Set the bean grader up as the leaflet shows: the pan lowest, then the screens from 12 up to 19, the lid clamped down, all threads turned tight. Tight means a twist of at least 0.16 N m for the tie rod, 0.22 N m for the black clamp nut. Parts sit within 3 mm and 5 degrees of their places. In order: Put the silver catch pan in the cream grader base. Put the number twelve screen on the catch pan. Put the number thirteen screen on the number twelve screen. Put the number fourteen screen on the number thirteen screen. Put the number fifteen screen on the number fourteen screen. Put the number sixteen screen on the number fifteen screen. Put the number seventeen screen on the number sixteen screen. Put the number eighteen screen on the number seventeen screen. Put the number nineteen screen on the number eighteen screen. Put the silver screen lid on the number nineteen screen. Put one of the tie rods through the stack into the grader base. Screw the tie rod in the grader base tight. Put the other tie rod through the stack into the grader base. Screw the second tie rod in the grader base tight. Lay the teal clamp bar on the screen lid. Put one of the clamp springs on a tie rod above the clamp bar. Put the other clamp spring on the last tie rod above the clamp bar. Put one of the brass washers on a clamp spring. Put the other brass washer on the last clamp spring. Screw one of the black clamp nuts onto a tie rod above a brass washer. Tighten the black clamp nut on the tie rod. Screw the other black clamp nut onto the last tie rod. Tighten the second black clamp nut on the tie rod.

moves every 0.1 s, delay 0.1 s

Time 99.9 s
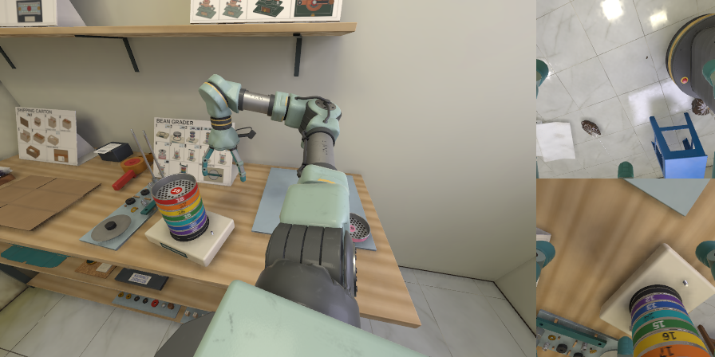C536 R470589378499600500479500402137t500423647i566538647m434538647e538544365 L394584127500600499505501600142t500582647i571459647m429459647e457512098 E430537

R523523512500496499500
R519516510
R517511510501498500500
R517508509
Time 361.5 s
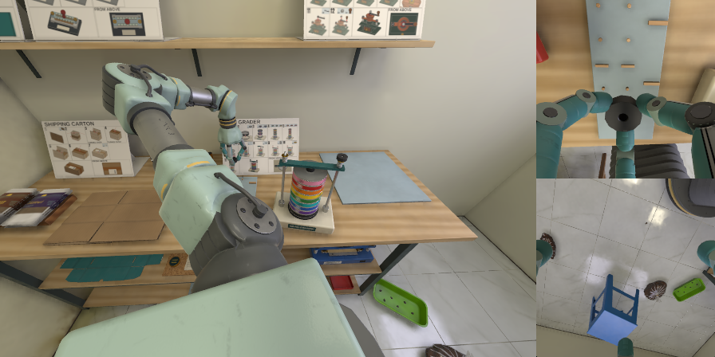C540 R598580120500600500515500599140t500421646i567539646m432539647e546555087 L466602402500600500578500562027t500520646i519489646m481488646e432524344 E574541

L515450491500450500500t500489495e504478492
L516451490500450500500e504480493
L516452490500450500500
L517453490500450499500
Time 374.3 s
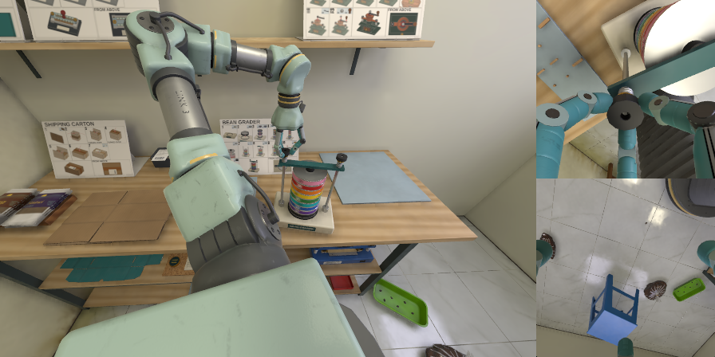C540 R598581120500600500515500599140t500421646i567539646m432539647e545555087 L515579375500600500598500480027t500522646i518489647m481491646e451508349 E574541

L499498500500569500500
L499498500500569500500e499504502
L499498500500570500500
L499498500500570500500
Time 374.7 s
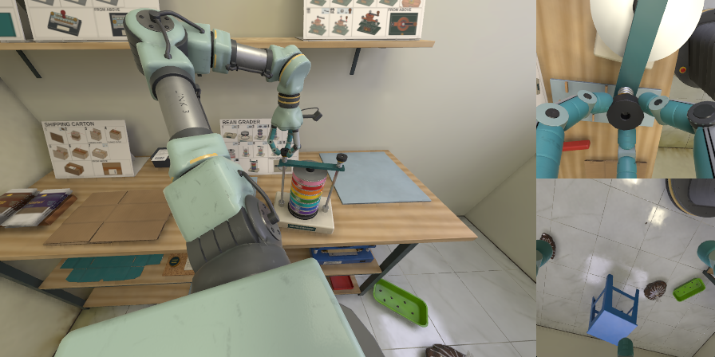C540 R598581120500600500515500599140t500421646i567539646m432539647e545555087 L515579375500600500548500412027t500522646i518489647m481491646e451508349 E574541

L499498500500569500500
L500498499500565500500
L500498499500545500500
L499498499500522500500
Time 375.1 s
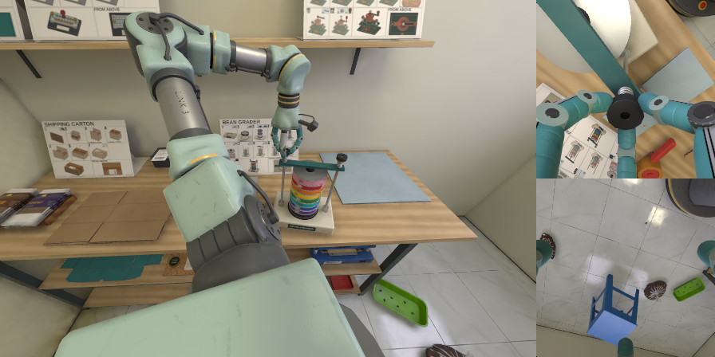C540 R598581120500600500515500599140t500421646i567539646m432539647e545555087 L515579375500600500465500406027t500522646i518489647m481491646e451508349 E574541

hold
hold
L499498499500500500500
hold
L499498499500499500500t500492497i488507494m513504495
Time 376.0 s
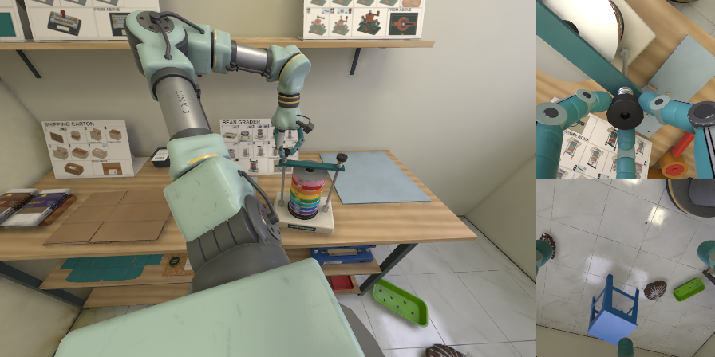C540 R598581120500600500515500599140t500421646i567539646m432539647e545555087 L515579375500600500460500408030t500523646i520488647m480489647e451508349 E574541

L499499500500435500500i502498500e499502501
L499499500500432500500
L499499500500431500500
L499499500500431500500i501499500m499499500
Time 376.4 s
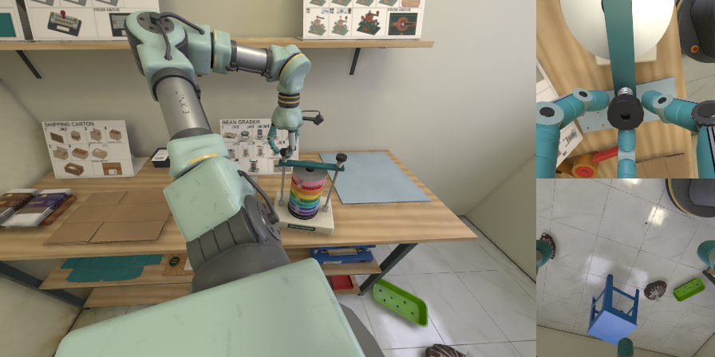C540 R598581120500600500515500599140t500421646i567539646m432539647e545556087 L515579375500600500537500407035t500525646i522487647m478489647e451508349 E574541

L499499500500431500500t500501500i501500500
L499499500500431500500m499498500e499502501
L499499499500431500500
L499499499500431500500
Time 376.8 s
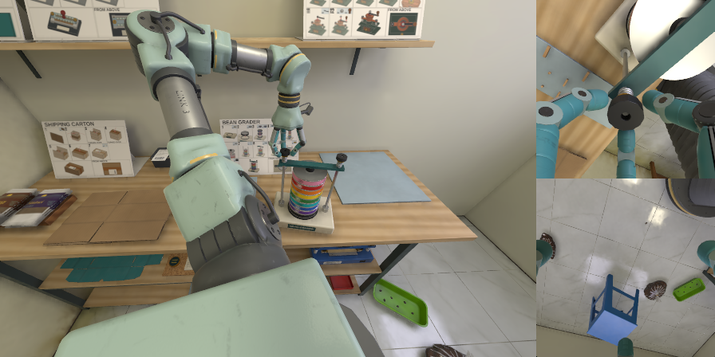C540 R598581120500600500515500599140t500421646i567539646m432539647e545556087 L515579375500600499598500479037t500526646i523486647m477487647e451509349 E574541

L498499500500431500500t500501500
L498499500500431500500
L499499500500431500500e500502501
L499499499500431500500
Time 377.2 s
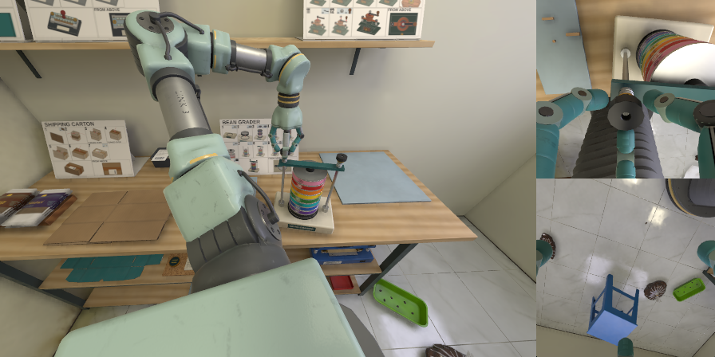C540 R598581120500600500515500599140t500421646i567539646m432539647e545556087 L515579375500600499579500561038t500527646i523487647m477487647e451508349 E574541

L499499499500431500500
L499499500500431500500
L499499500500430500500
L499499500500430500500e501502502
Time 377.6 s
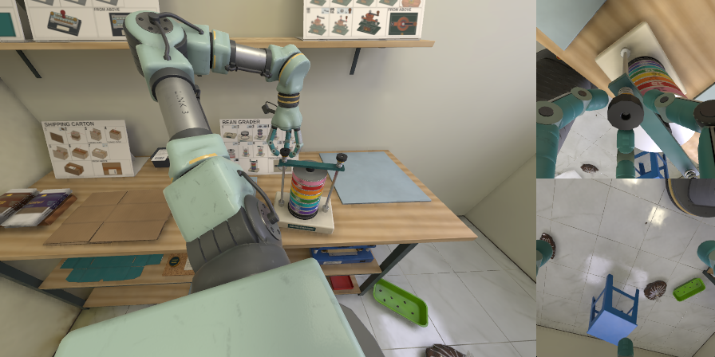C540 R598581120500600500515500599140t500421646i567539646m432539647e545555087 L515579375501600500516500599038t500527646i523487647m477487647e451508349 E574541

L499499499500431500500
L499499499500431500500
L499499500500431500500
L499499500499431500500
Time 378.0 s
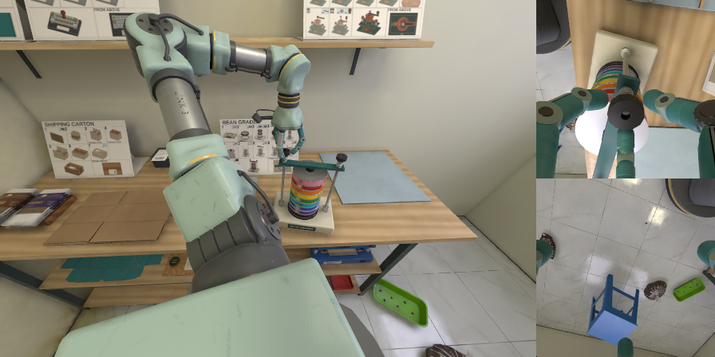C540 R598581120500600500515500599140t500421646i567539646m432539647e545555087 L515579375500600500426500568038t500527646i523487647m477487647e451509349 E574541

L499499500499431500500
L499499500500431500500e500503502
L498499500500431500500
L499499500500435500500
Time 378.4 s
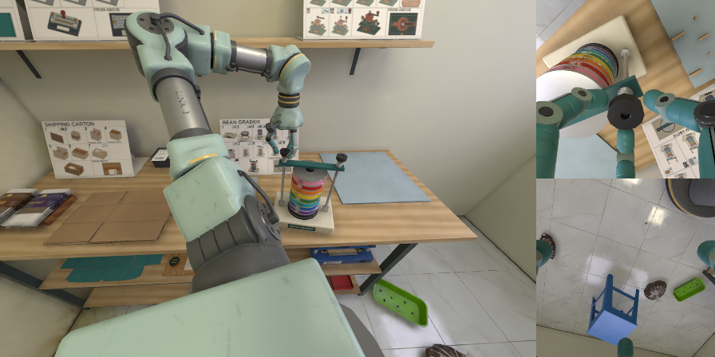C540 R598581120500600500515500599140t500421646i567539646m432539647e545556087 L515579375500600500400500498038t500527646i523487647m477487647e451509349 E574541

L498499500500455500500
L499499499500478500500
hold
hold
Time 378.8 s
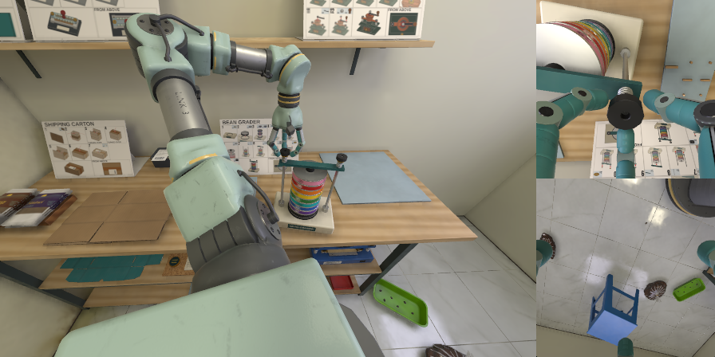C540 R598581120500600500515500599140t500421646i567539646m432539647e545556087 L515579375500600500413500450038t500527646i523487647m477487647e451509349 E574541

L499499500500500500500
L499499500500501500500t500497500i496503499m504502500
L499499500500509500500t500491501i495503500
L499499500500520500500t500496501m504502500
L499499500500538500500t500501500i496502500m504503500
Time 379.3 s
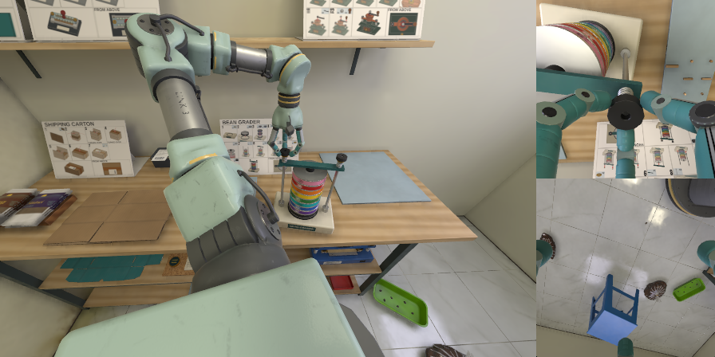C540 R598581120500600500515500599140t500421646i567539646m432539647e545556087 L515579375500600500411500455031t500523647i520489647m479488647e451509349 E574541

L499500500500554500500t500496498i497502498m503502499
L499500500500565500500t500490496i491506495m509505495
L498499499500568500500t500485495i485510492m515507492
L498499500500569500500t500485494i484512491m516509491
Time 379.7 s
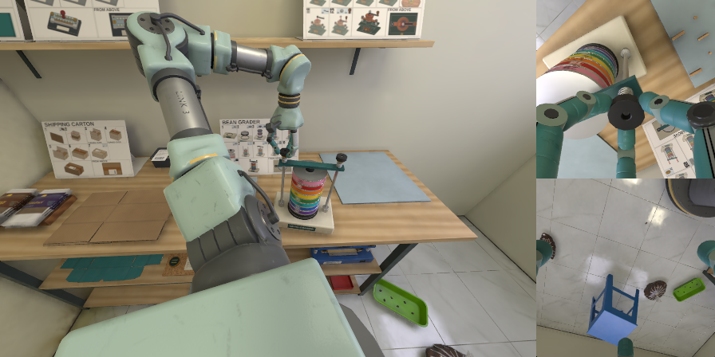C540 R598581120500600500515500599140t500421646i567539646m432539647e545556087 L515579375500600500402500520028t500522646i518488646m481490646e451509349 E574541

L498499500500569500500m516509492e500502501
L499498500500569500500
L499498500500569499500
L499499500500569499500
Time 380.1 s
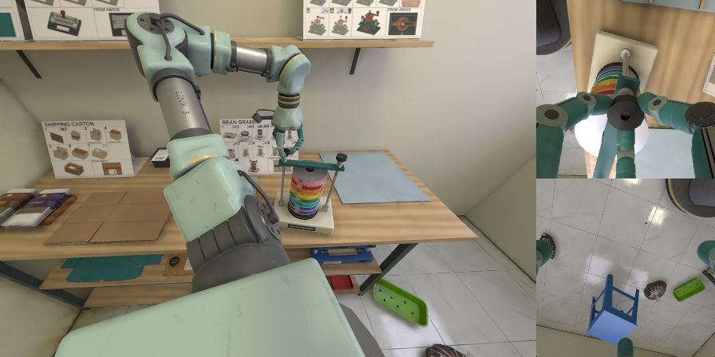C540 R598581120500600500515500599140t500421646i567539646m432539647e545555087 L515579375500600500462500592026t500521646i517487646m481489646e451509349 E574541

L499499500500569500500
L499498500500569500500
L499498500500569500500
L499498500500569500500e499502501
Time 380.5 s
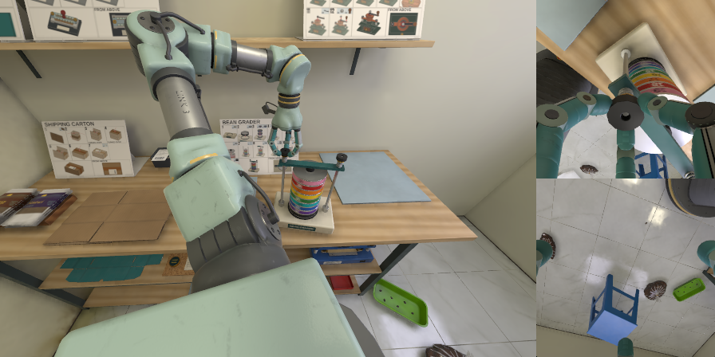C540 R598581120500600500515500599140t500421646i567539646m432539647e545555088 L515579375500600500536500593026t500521646i517487646m481489646e451508349 E574541

L499499500500570500500
L499499500500570500500
L499499500500569499500
L499498500500569499500
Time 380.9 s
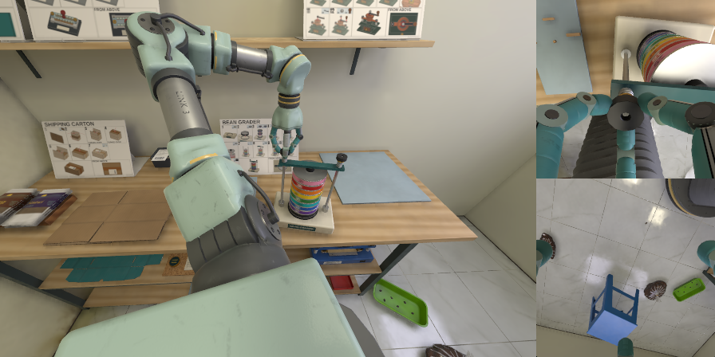C540 R598581120500600500515500599140t500421646i567539646m432539647e545555087 L515579375500600500595500532026t500521646i517487646m481489646e451509349 E574541

L499498500500569500500
L499499500500569500500
L499499500500569500500i486513492
L499498499500569500500e499502501
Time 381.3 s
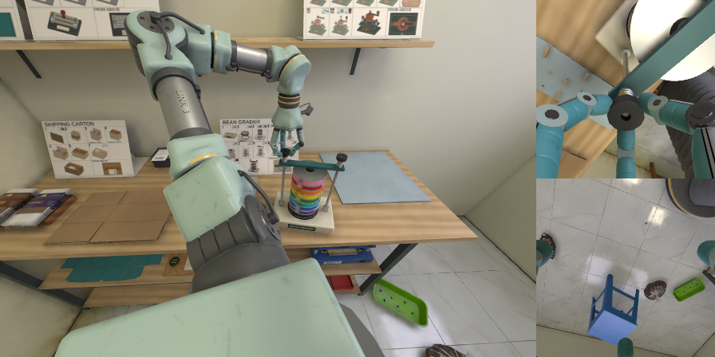C540 R598581120500600500515500599140t500421646i567539646m432539647e545555087 L515580375500600500586500449026t500521646i517487646m481490646e451508349 E574541

L499498499500569500500
L499499500500569500500
L499499500500569500500
L499498499500569500500
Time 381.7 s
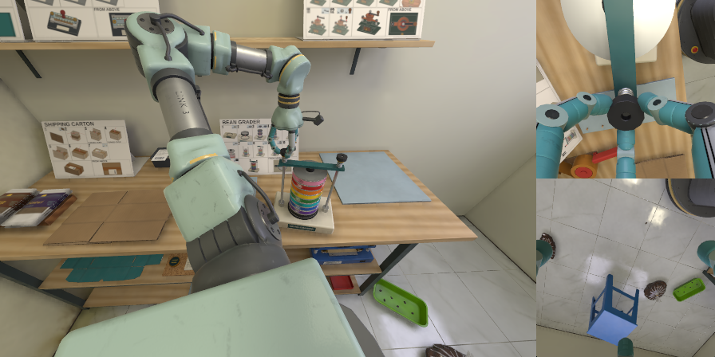C540 R598581120500600500515500599140t500421646i567539646m432539647e545555087 L515580375500600500506500400026t500521646i517488646m481490646e451509349 E574541

L499498499500565500500
L499499500500545500500
L499499500500522500500
hold
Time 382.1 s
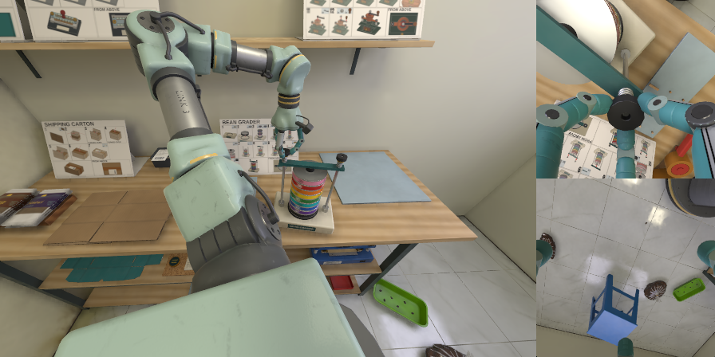C540 R598581120500600500515500599140t500421646i567539646m432539647e545555087 L515580375500600500449500414026t500521646i517488646m481490646e451508349 E574541

hold
hold
L499498499500493500500t500493497i493507496m508504497
L499498499500482500500t500499500i499500500m501500500
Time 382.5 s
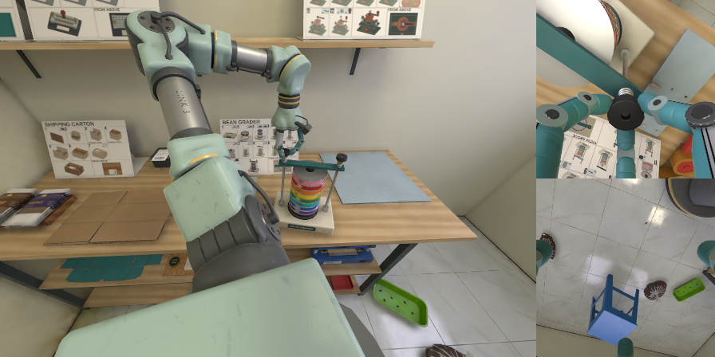C540 R598581120500600500515500599140t500421646i567539646m432539647e545556087 L515580375500600500449500414027t500521647i517488646m481489646e451508349 E574541

L499498499500463500500t500501500i501499500m499500500e499503501
L499499500500446500500t500503500i502498500m497499500
L499499500500435500500t500504499i503498499m497499499
L499499500500431500500
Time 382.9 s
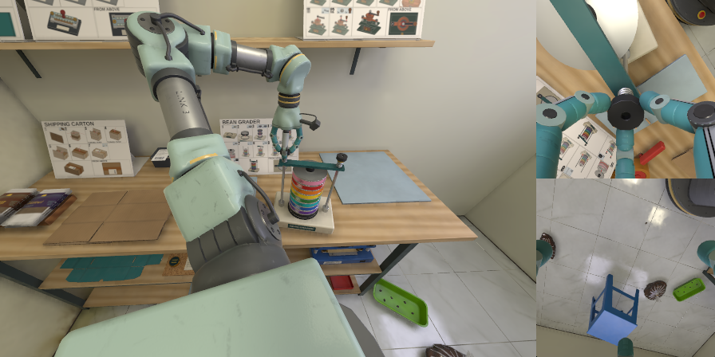C540 R598580120500600500515500599140t500421646i567539646m432539647e545555087 L515579375500600499495499400032t500524647i519486647m479488647e451508349 E574541

L499499499501431500500t500502500i502499500
L499499499501431500500i502500500m499500500
L498499500500431500500m499500501e499502501
L498499500500431500500i502501500
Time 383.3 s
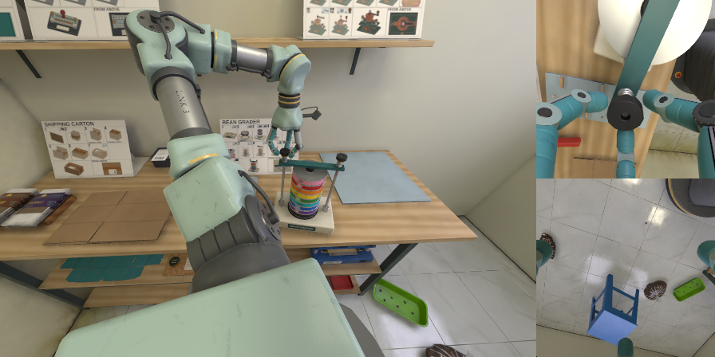C540 R598580120500600500515500599140t500421646i567539646m432539647e545555088 L515579375500600500580500440037t500527647i522485646m477487646e451508349 E574541

L499499500500431500500
L499499500500431500500
L499499500500431500500
L499499499500431500500
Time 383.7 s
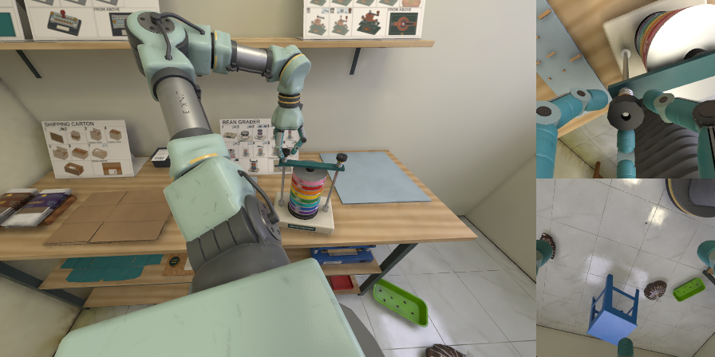C540 R598581120500600500515500599140t500421646i567539646m432539647e545555087 L515579375500600500599500511038t500527647i523486646m477487647e451508349 E574541

L499499499500430500500e499502501
L499499499500430500500
L499499500500431500500
L499499500500431500500
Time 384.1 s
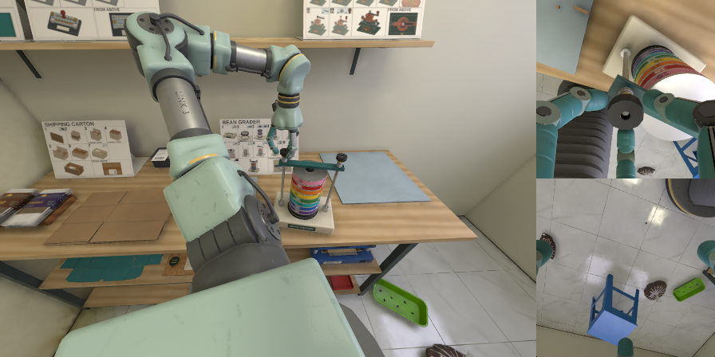C540 R598581120500600500515500599140t500421646i567539646m432539647e545555087 L515579375500600500546500589038t500527647i523486646m477487647e451509349 E574541

L499499500500431500500
L499499500500431500500e500502501
L498499499500431500500
L499499499500431500500
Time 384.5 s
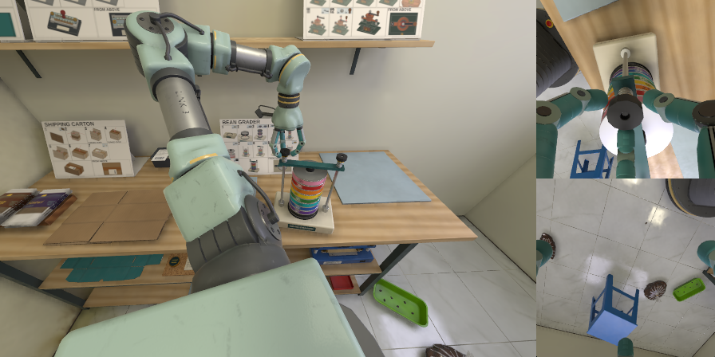C540 R598581120500600500515500599140t500421646i567539646m432539647e545555087 L515579375500600500472500596038t500527647i523486646m477487647e451508349 E574541

L499499500500431500500
L499499500500431500500
L499499500500431500500e500502502
L499499500500431500500
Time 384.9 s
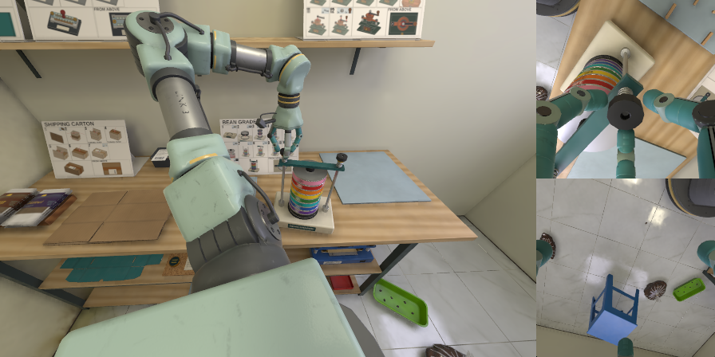C540 R598580120500600500515500599140t500421646i567539646m432539647e545555087 L515579375500600500405500531038t500527647i523486646m477487647e451508349 E574541

L499499500500431500500
L498499500500434500500
L498499499500454500500
L499499499
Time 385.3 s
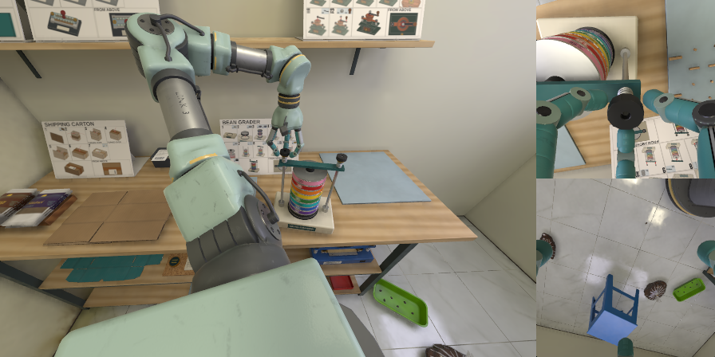C540 R598581120500600500515500599140t500421646i567539646m432539647e545556087 L515579375500600500411500454038t500527647i523486646m477487647e451509349 E574541

hold
hold
hold
L499499500500509499500t500495500i494504500m505502500
L499499500500520499500i492505500
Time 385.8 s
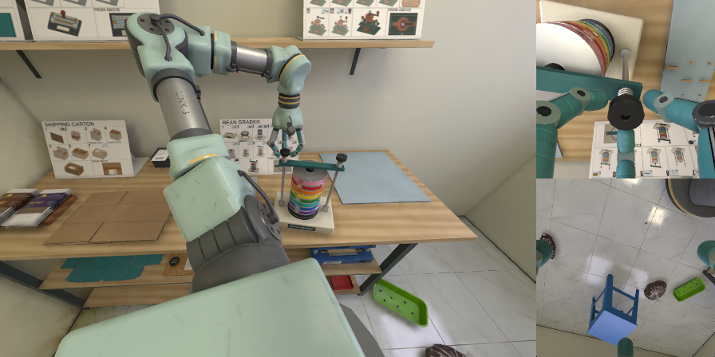C540 R598581120500600500515500599140t500421646i567539646m432539647e545556087 L515579375500600500413500450037t500527647i523486646m477487647e451509349 E574541

L498499500500539500500t500495500i497502500m505502500
L498499500500555500500t500499500i501500500m505503500
L498499500500565500500t500495498i495505497m506504497e501502501
L499500500500568500500t500490496i487509494m512507494
